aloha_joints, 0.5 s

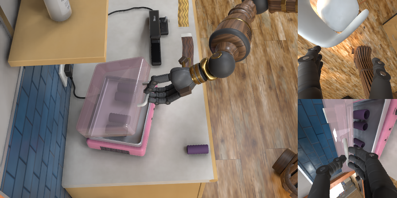R joints 1 66 113 13 -72 -104, 582 -605 206, 66 -59 -48, -26 42 -87, 3, tips 0 -11 145, 23 10 147, 0 10 147, -23 7 146. L joints -11 141 121 -48 56 -67, 435 370 275, 0 0 -100, 0 -100 0, 126, tips 0 76 145, 23 -74 147, 0 -74 147, -23 -74 147. Torso joints 742. Camera 992 -169 1155, -35 -38 -86, -69 73 -4
[-0.194, 2.455, 2.110, -0.845, 0.983, -1.169, 1.00, 0.000, 0.076, 0.145, 0.023, -0.074, 0.147, 0.000, -0.074, 0.147, -0.023, -0.074, 0.147, 0.015, 1.154, 1.972, 0.220, -1.253, -1.821, 0.03, 0.000, -0.011, 0.145, 0.023, 0.010, 0.147, 0.000, 0.010, 0.147, -0.023, 0.007, 0.146, 0.742]

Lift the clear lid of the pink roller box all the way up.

[-0.197, 2.463, 2.108, -0.837, 0.978, -1.173, 1.00, 0.000, 0.076, 0.145, 0.023, -0.074, 0.147, 0.000, -0.074, 0.147, -0.023, -0.074, 0.147, 0.355, 1.072, 1.746, 0.347, -1.318, -2.158, 0.00, 0.000, 0.001, 0.139, 0.023, 0.002, 0.144, 0.000, 0.002, 0.144, -0.023, 0.004, 0.146, 0.742]
